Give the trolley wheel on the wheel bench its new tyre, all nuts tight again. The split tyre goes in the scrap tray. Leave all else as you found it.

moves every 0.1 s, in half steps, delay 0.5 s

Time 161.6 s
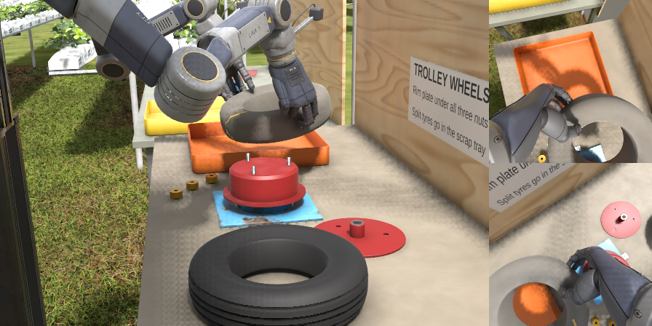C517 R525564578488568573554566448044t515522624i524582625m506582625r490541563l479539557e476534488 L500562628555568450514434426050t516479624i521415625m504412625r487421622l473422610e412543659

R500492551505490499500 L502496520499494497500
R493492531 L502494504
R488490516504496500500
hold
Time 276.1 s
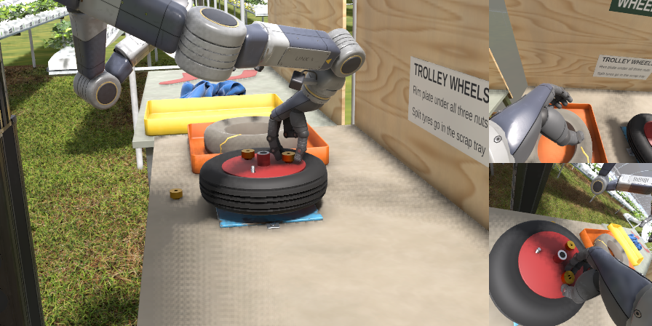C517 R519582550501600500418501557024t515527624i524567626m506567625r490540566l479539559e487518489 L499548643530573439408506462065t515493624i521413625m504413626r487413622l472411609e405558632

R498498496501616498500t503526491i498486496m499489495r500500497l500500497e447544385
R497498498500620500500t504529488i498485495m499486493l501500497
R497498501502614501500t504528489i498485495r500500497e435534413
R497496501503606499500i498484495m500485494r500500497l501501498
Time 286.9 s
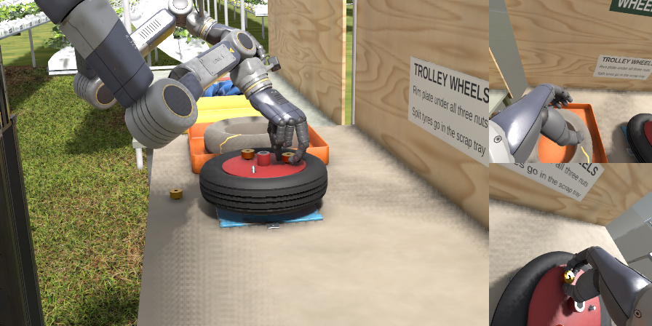C517 R519582550501600500579499439018t512530624i524564625m505562624r490543556l478542551e464547497 L499548644530573439408506462065t515493624i521413625m504413626r487413622l472411609e405558632

R498500499500474500500t500498500i500503500m500502500
R497498498500460500500t500498500i500504500m500504500e489502463
R497498498500444500500t500496500i500504500m500505500
R499498497500430500500t502504501i499495500m501501501r500497510l501497509
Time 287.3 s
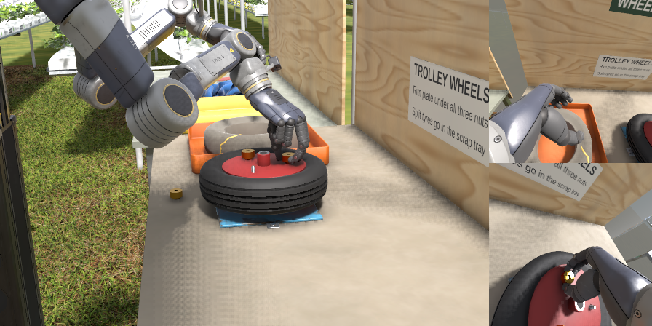C517 R519582550501600500580499439018t513530624i524564625m505562624r490543556l478542551e464547497 L499548643530573439408506462065t515493624i521413625m504413626r487413622l472411609e405558632

R498498496500422500500i499495500m501501501e474498434
R498498496501424498500i499495500m501501500r500498509
R498500496501432498500t501506498i499497499m500497499r500500503l500500502
R498500499500450500500t502517494i498490497m500492497r500501498l500500498
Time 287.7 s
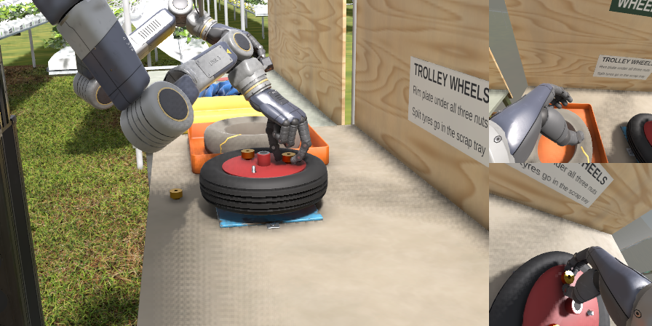C517 R519582550500600500588500452023t513527624i525566625m505564625r490543556l478542551e462548492 L499548644530573439408506462065t515493624i521413625m504413626r487413622l472411609e405558633

R498498499500496500500t503527489i498484495m499486495r500500497e503494495
R498498499500538500500t502528488i498483494r500500497l501500497e507508527
R498498499500564500500t502529489i498482494m500487495r500500497l501501497
R498498499500576500500t504528489r500500497
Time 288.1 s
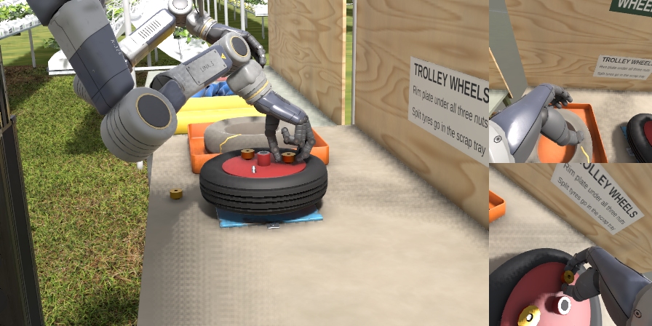C517 R519582550500600500600500510023t514528625i524566626m506567625r490540565l479539559e456548478 L499548644530573439408506462065t515493624i521413625m504413626r487413622l472411609e405558633

R499498497500580500500t507528489r500500497l500501498e531500565
R498498499500576500500t509520493i497488496m499491496r500500497l500500498
R498498499500568500500t512522492i496488496m499489496l500500498
R499498497500556500500t514525491i496487495m499488495r500501497l500501498
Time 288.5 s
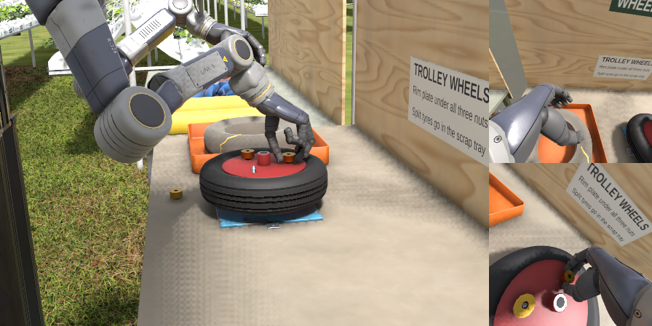C517 R519582550500600500599500517019t513531624i524565626m506565624r490540563l479539557e456547477 L499548643530573439408506462065t515493624i521413625m504413626r487413622l472411609e405558633

R499498497500532500500t515528489i496485495m499487495l500501498
Rt516528489
Rt517528489r500501499l500501499
R498498499t517527490m500490496
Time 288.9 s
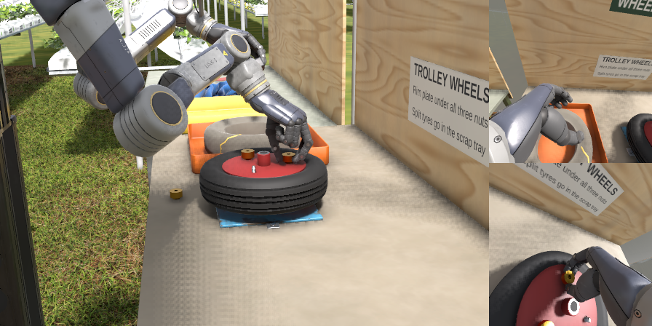C517 R519582550500600500592500461016t507532623i526563625m507564624r490540560l479540554e461548490 L499548644530573439408506462065t515493624i521413625m504413626r487413622l472411609e405558633

Rt511518494i498489496m500496498
R502496504500502500500t502505499i499496499m500501500
R502496504500506500500t498499500i500501500m500503501r500499500l500499500
R501494503501506498500t498498500i500502500m500503501
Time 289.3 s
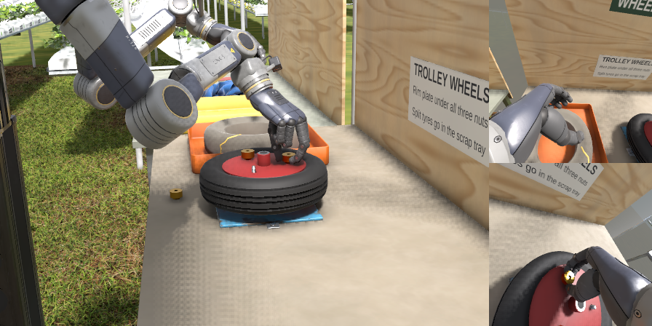C517 R519582550500600500579500439015t506532623i525564625m505562624r490541557l478541552e464548497 L499548644530573439408506462065t515493624i521413625m504413626r487413622l472411609e405558633

R499490502t500497500i500503500m500504500
R499478502500488500500t501495500i500504500m500505500r500500501l500500501
R495466501500470500500t505485500i500511500m500515500r500500503e506492474
R480460502500448500500t506487501i499509500m501516501r500499504l501499505
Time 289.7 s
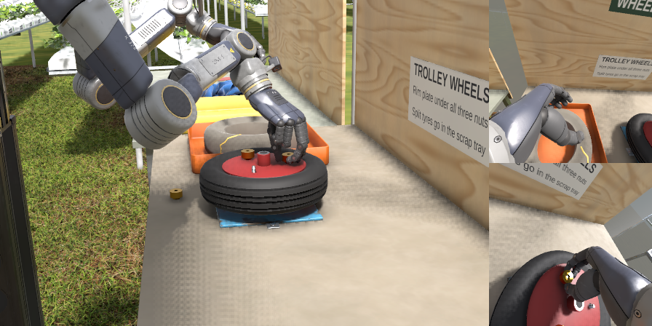C517 R518582549500600500578500438015t509532623i525565625m505560623r490542557l478542551e464547497 L499548643530573439408506462065t515493624i521413625m504413626r487413622l472411609e405558633

R460462504500430500500t506491501m501510501r500499507l501499503
R434478510500422500500m501502501e459516441
R416492515500422500500t503500500l501498503e450516440
R410500519500422500500r500500502e449512442
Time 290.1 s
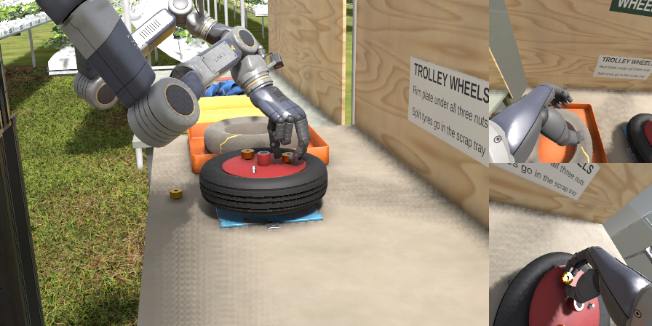C517 R519580550501600500579499438023t507528623i525568626m505565624r490541557l478541551e465547498 L499548644530573439408506462065t515493624i521413625m504413626r487413622l472411609e405558633

R412500520500420500500e457502439
R413500518499420502500r500500501l500500502e470490438
R414500516499420502500e488474437
R413500518499420502500e506464439
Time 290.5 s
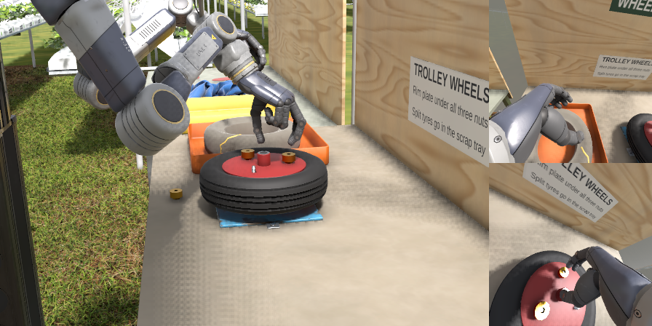C517 R511573552501600500598499481047t513516624i524577626m506579625r491540563l479540555e460548487 L499548644530573439408506462065t515493624i521413625m504413626r487413622l472411609e405558633

R411500517500420500500l500501501e521454445
R414502516500420500500
R418506517499422502500
R429518514499422502500
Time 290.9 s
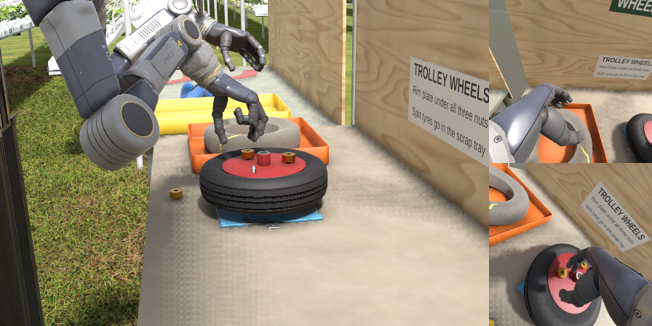C517 R492573556501600500591499540046t515516624i524577626m506577625r491540565l479538558e450549473 L499548644530573439408506462065t515493624i521413625m504413626r487413622l472411609e405558633

R442532512499420502500
R461550507499420502500
R479564504499422502500
R495574501500424500500e562458541
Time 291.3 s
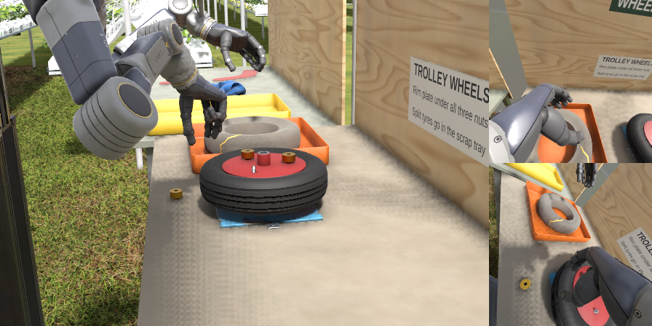C517 R475573560501600500558499581046t515516624i524577626m506577625r491540566l479539559e454540462 L499548643530573439408506462065t515493624i521413625m504413626r487413622l472411609e405558633

R502574501502430501500
R502558501502448501500
R502536501501466498500
R498516499501482498500
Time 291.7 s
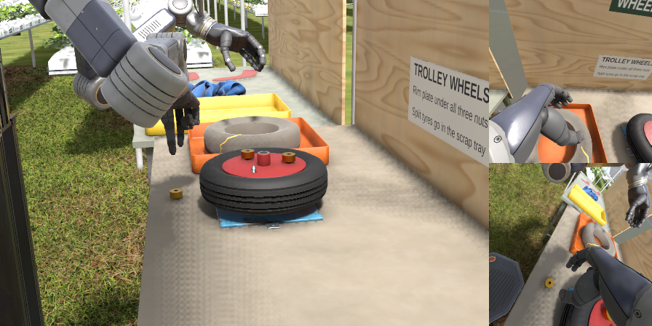C517 R459580563501600500494501600046t515516624i524577626m506577626r491540566l479539560e466527460 L499548643530573439408506462065t515493624i521413625m504413626r487413622l472411609e405558633

R498504499
hold
hold
R500516500i500499500
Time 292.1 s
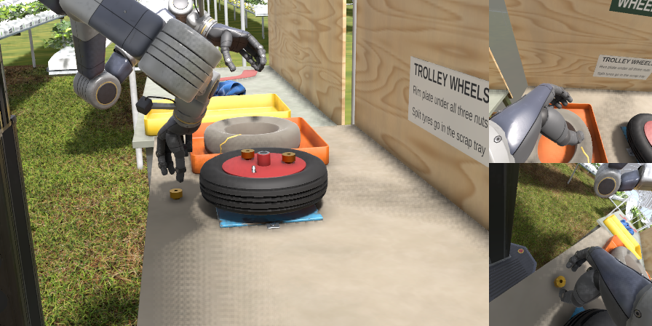C517 R459593564500600500451500587046t515516624i524577626m506577626r491540566l479539560e476523469 L499548643530573439408506462065t515493624i521413625m504413626r487413622l472411609e405558632

R500532500t500507499i500496499m500496499l500500499
R500538500t500503500i500496500m500496500l500499500
R498532499t500508500i500492500m500491500l500499500
R498518499t500510500i500489500m500489500l500500501
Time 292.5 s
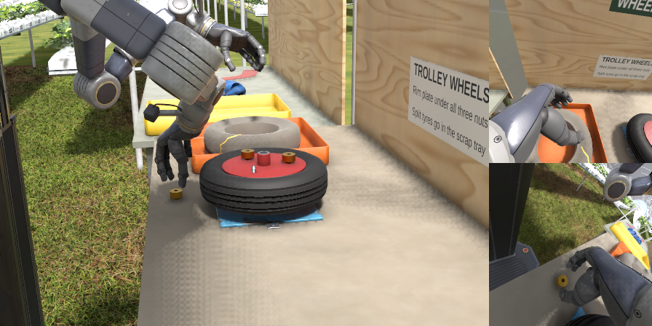C517 R459597564500600500441500581046t515516624i524577626m506577626r491540566l479539560e476524471 L499548643530573439408506462065t515493624i521413625m504413626r487413622l472411609e405558632

R498506499t500510500i500489500m500489500
Rt500505500i500495500m500495500l500501500
Rt500502499m500498499
Rt501514496i499493498m500494497r499501498l500500498
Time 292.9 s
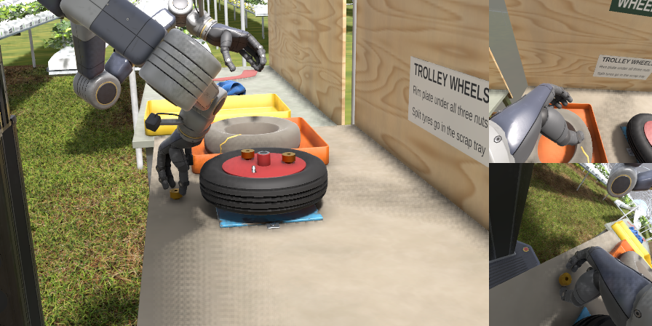C517 R459601564500600500441500581041t515519624i524575625m506576625r491540566l479539559e475527472 L499548643530573439408506462065t515493624i521413625m504413626r487413622l472411609e405558632

Rt503526491i498487496m499488495r500500497l501500497
Rt503529489i498485494m499487494
Rt503529489i497484494m499485494r500500497l501501497
Ri497484494r500500497
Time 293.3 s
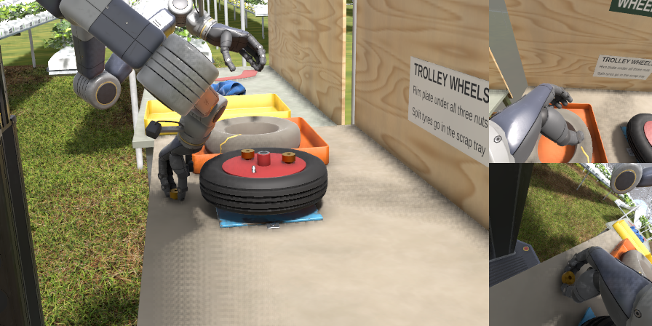C517 R459605564500600500441500581023t515527625i524565626m506565626r491540566l479539560e474528473 L499548643530573439408506462065t515493624i521413625m504413626r487413622l472411609e405558632

Rl500500498
Rr500500497l500500498
hold
R498496499r500501497l500501498
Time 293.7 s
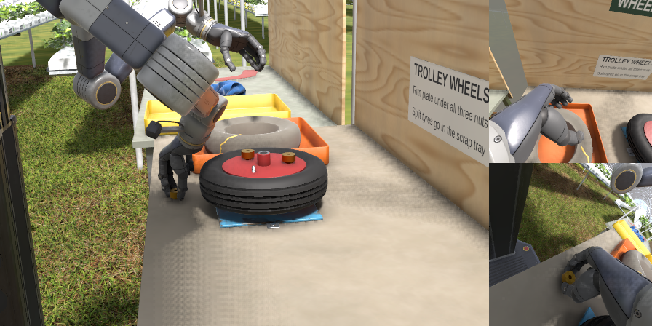C517 R459605564500600500441500581020t515529624i524564626m506564625r490540564l479539558e474528473 L499548643530573439408506462065t515493624i521413625m504413626r487413622l472411609e405558632

R498482499500496500500e512486503
R498464499500490500500l500501498
R498440499500480500500
R500418500500470500500t502529489r499501499l500501498
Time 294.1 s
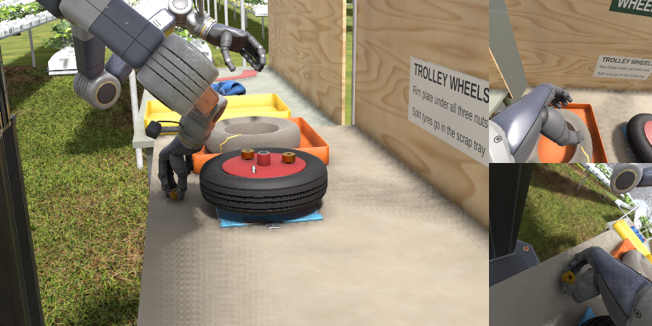C517 R459605564500600500441500581019t516529624i524563625m505563625r490540560l479540554e474528473 L499548643530573439408506462065t515493624i521413625m504413626r487413622l472411609e405558632

R502402497500460500500e537450520
R508398491499454502500e539444525
R535414477498448499500r500502499e531450523
R561438460500446500500e521458515
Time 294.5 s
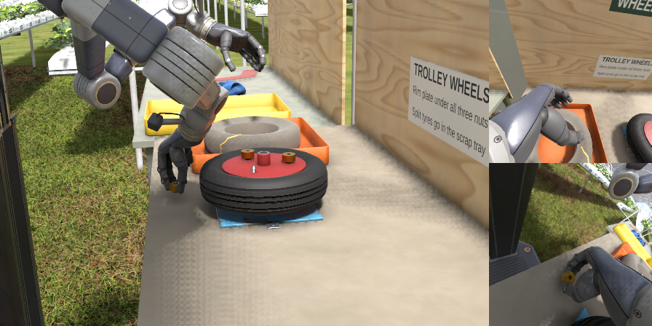C517 R459600564500600500437500577019t516529624i524563625m505563625r491541557l478541552e476525473 L499548643530573439408506462065t515493624i521413625m504413626r487413622l472411609e405558633

R578466446499448502500e515466509
R587488440499452502500e511476509
R591500440500456500500e511480513
R592502439498458499500e511478516
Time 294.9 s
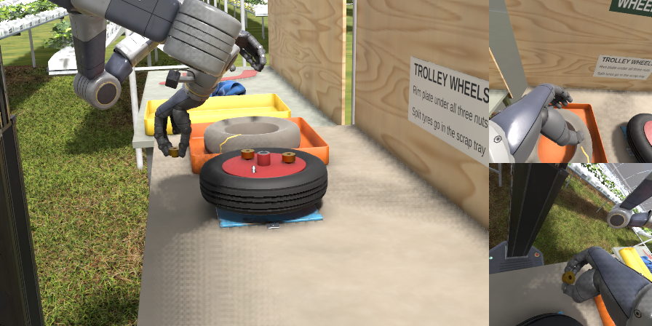C517 R461579563500600500416500554019t515529624i524563625m505563625r490542556l478542551e483515476 L499548643530573439408506462065t515493624i521413625m504413626r487413622l472411609e405558633

R587502440498458499500e513478522
R581502446498460499500e512480523
R562502458498470499500e509484520
R541500471498480499500
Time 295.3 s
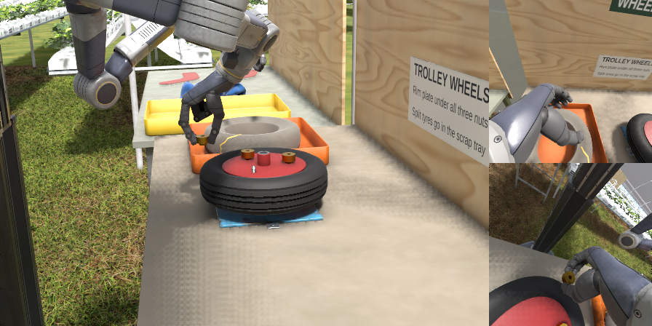C517 R479572552500600500402500519019t515529624i524563625m505563625r490543556l478542551e487508478 L499548643530573439408506462065t515493624i521413625m504413626r487413622l472411609e405558633

R520500482
hold
hold
Rt501528489
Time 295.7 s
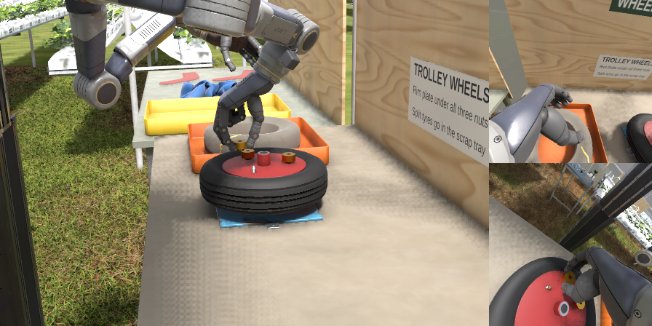C517 R497572540499600500401499489019t515529624i524563625m505563625r490543556l478542551e489503482 L499548643530573439408506462065t515493624i521413625m504413626r487413622l472411609e405558632

hold
hold
R498500499
R498502499
hold
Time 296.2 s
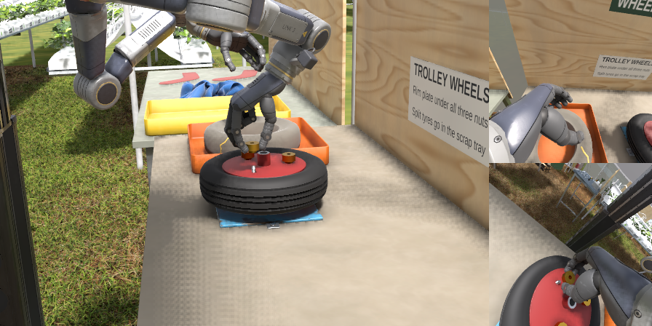C517 R501572537500600500402500482019t515529624i524563625m505563625r490543556l478542551e490502483 L499548643530573439408506462065t515493624i521413625m504413626r487413622l472411609e405558633

hold
hold
R498510499501498498500
R499522497
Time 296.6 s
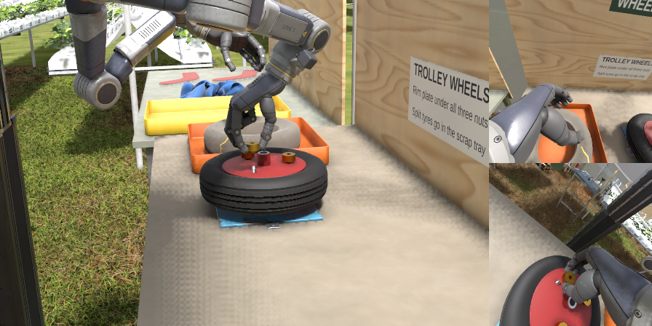C517 R501572537500600500402500483019t515529624i524563625m505563625r490543556l478542551e490502483 L499548643530573439408506462065t515493624i521413625m504413626r487413622l472411609e405558633

R499524497
R498520499
R498516499
R497514498
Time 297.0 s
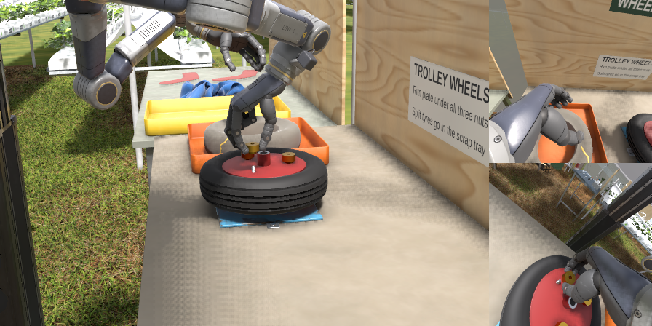C517 R501573537500600500402500482019t515529624i524563625m505563625r490543556l478542551e490502483 L499548643530573439408506462065t515493624i521413625m504413626r487413622l472411609e405558633

R497516498
R498514499500504500500
R498506499500524500500e495504488
R497496501502548501500
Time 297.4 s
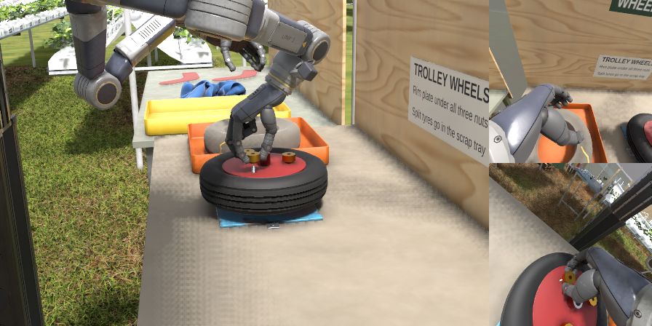C517 R501578537500600500402500482019t515529624i524563625m505563625r490543556l478542551e490505484 L499548643530573439408506462065t515493624i521413625m504413626r487413622l472411609e405558633

R497496501503580499500e474516438
R497498501501606498500
R497496501500616500500e443522404
R497496501502618501500
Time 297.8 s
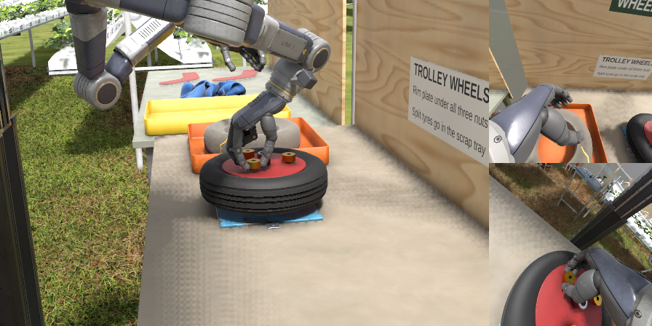C517 R501581537500600500401500485019t515529624i524563625m505563625r490543556l478542551e489507485 L499548643530573439408506462065t515493624i521413625m504413626r487413622l472411609e405558633

R497496501500620500500e425514407
R496496502500618500500
R498494503503602499500e442492438
R499494502503586499500
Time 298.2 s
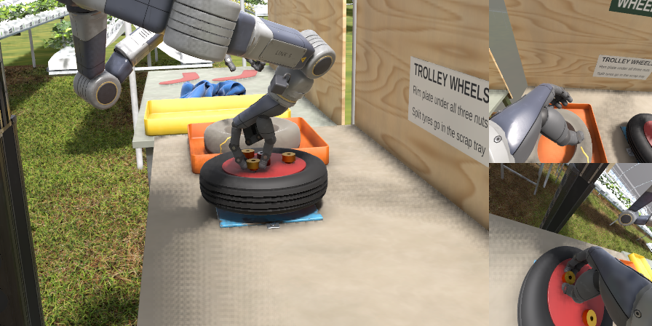C517 R501581537501600500412501548019t514529624i524563625m505563625r490543556l478542551e484510472 L499548643530573439408506462065t515493624i521413625m504413626r487413622l472411609e405558632

R501494503500578500500e471490474
R502494501500576500500e455532482
R504496500500578500500e442568496
R505496499499580502500t507525491i498488496m499487494
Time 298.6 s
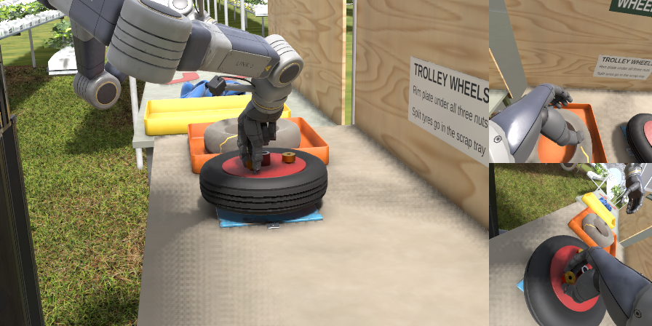C517 R501581537500600500481501598019t514529624i524563625m505563625r490543556l478542551e468513452 L499548643530573439408506462065t515493624i521413625m504413626r487413622l472411609e405558632

R502496497499584502500t506524492m500487494
R499498497498590499500
R497498498498596499500t504523492
R497500498498606499500m500488495
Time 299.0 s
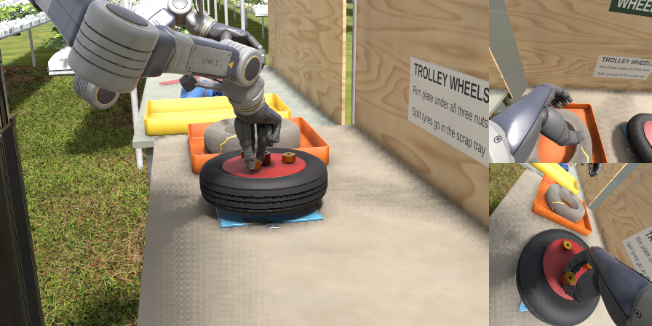C517 R501581537501600500531500595019t511529624i524562625m506564626r490543556l478542551e458514445 L499548643530573439408507462065t515493624i521413625m504413626r487413622l472411609e405558633

R496500500498608499500t502515496i498492498m500492497
R496500500498588499500t500504499i500498499m500498499
R496502500497552501500t500499500i500501500m500501500
R495502497497500501500t500498500i500502500m500502500
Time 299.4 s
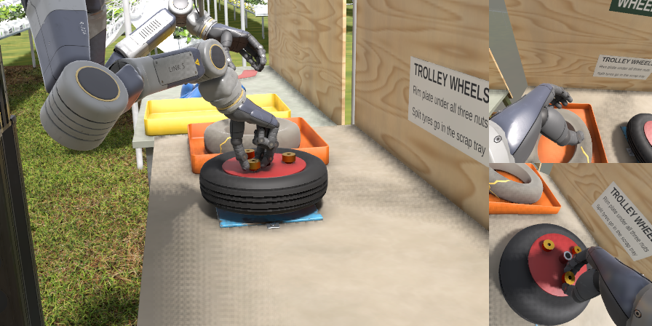C517 R501581537500600501586500552019t514529624i524563625m506564626r490543556l478542551e445534450 L499548643530573439408506462065t515493624i521413625m504413626r487413622l472411609e405558633

R495500497500454500500t501497500i500503500m500503500e508472444
R498498496500414500500t501495500i500505500m500504500r500499501l500500501
R500498496499394502500t501494500i499507500m500507499r500498504l500498504
R502498497499396502500m500505499r500499503l501497504
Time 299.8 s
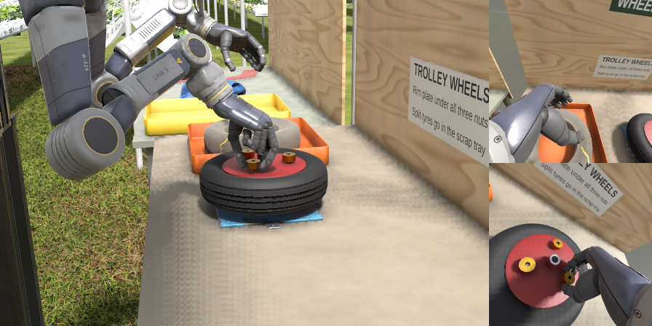C517 R501581537501600501599499485021t513528624i524564625m506565626r490543556l478542551e438553473 L499548644530573439408506462065t515493624i521413625m504413626r487413622l472411609e405558632

R503496499500402500500m500502499r500498506l500499504e559386421
R501496503503410499500r500499504l500500502
R501498503503418499500l500500502
R499498502500422500500r500500502e560424494
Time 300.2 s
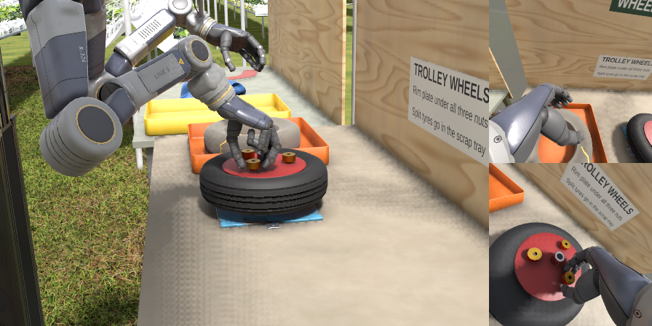C517 R501581537500600500596500526029t514524624i525568626m506569626r490543556l478542551e439548464 L499548643530573439408506462065t515493624i521413625m504413626r487413622l472411609e405558633

R496498502500422500500r500500502l501500502
R491500507502420501500m501504501r500500502
R490502508502418501500m501507502r500500502l500500502
R492502509499406502500m502509503r500500502l500500502
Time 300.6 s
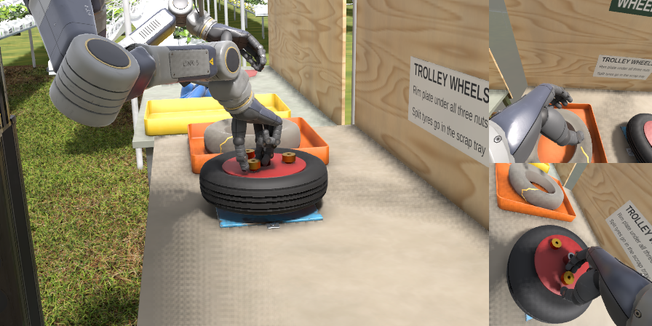C517 R501581537500600500556500583036t515521624i523572626m506572625r490540562l478540556e451525446 L499548643530573439408506462065t515493624i521413625m504413626r487413622l472411609e405558633

R497504505497390501500m501508502e575498570
R500502500500382500500m500501500
R501500498500380500500t500501500i500498500m499498499e580478596
R498498499500380500500t500509500i500490499m499489499
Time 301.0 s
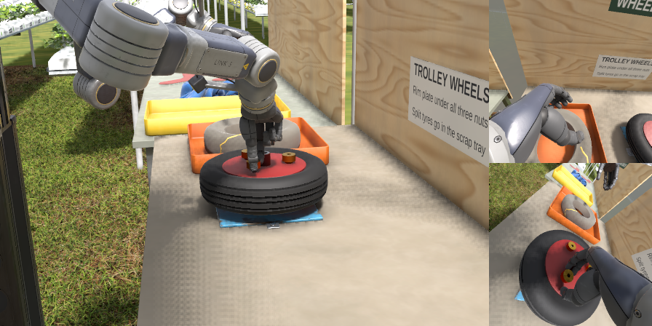C517 R502580536501600500502500600033t515521624i523573626m505566624r490540565l479540558e461514447 L499548643530573439408506462065t515493624i521413625m504413626r487413622l472411609e405558632

R497498501500380500500t501504500i500498500m500498500e562472607
R497500501500398500500t501513497i499494498m500494498r500500498l501500499
R498500499498424499500t500503500i500496500m500495500r500499500l501499500
R497500498498468499500t500499500i500496500m500495500
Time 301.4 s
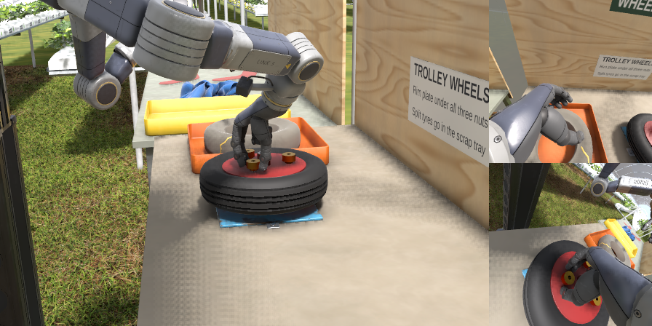C517 R501581537501600500436501577038t515521624i523573626m507575626r490540566l478540559e475514460 L499548644530573439408506462065t515493624i521413625m504413626r487413622l472411609e405558633

R497500498500518500500t499496501i501503501m500497501r500500501e498500492
R498500496500564500500t500503499i500499499
R499500497500598500500t501516496i499493498m500494497r500501498l500501498e465522426
R499500497501616498500t503526492i498486496m500489495r500500497l500500497
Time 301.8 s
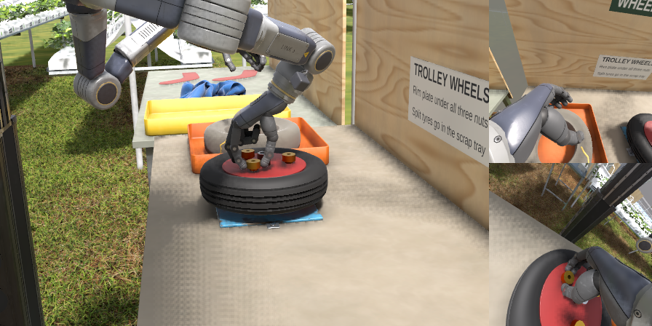C517 R501581537500600501400500496024t515528623i523567625m506568624r490540565l479540559e488509480 L499548644530573439408506462065t515493624i521413625m504413626r487413622l472411609e405558633

R497498498500620500500t503522493i499489497e432526399
R494496499502620501500t504523492i498488496m499489495r500500497l501500497e424520404
R494496499500618500500t505526490i498486496m499488495r500500497
R493496500501610498500t506527489l501501498e428504429
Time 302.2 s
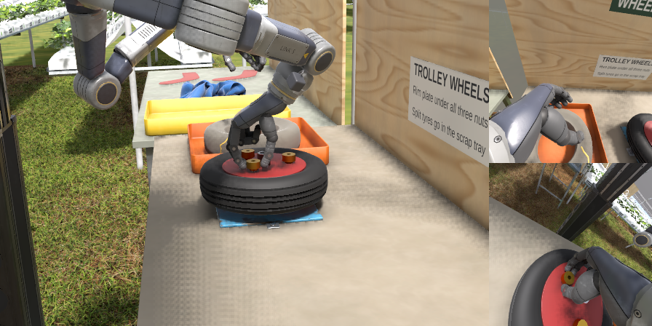C517 R501581537500600500402500519024t515527624i524566625m506565626r490540566l479539559e487509479 L499548644530573439408506462065t515493624i521413625m504413626r487413622l472411609e405558633

R495494501503596499500t507528489i498484495m500486494r500500497l500500498
R496496502503586499500l500500498
R499496502500580500500e458518477
R500496500500578500500t508529489m498487494r500501497l500501498
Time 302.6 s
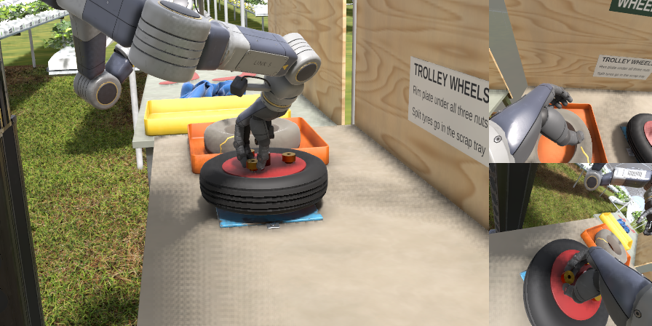C517 R502581537500600499453501588019t513530623i524565625m506563624r490540562l479539556e473514459 L499548643530573439408506462065t515493624i521413625m504413626r487413622l472411609e405558633

R499496502500578500500e452558502
R497496501500582500500
R496498500500588500500m500489495r499501499l500501499
R495498501498592499500
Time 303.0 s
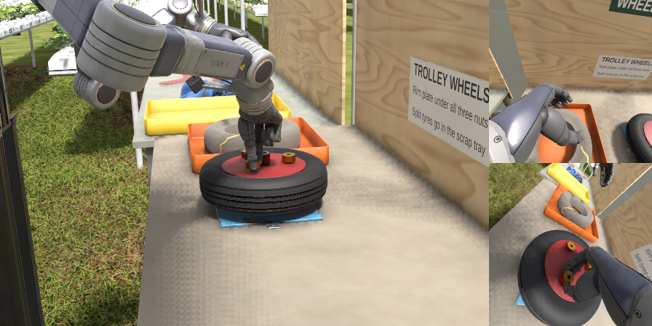C517 R501581537500600500514500599018t512530624i525564625m507562625r491540560l479539553e460514446 L499548643530573439408506462065t515493624i521413625m504413626r487413622l472411609e405558632

R493500503498604499500
R495500504500610500500t504522492i497488496m500492497r500501500
R497500505500592500500t502508498i499496499m500497499r501500500
R497500505498566499500t501500500i500501500m500501500
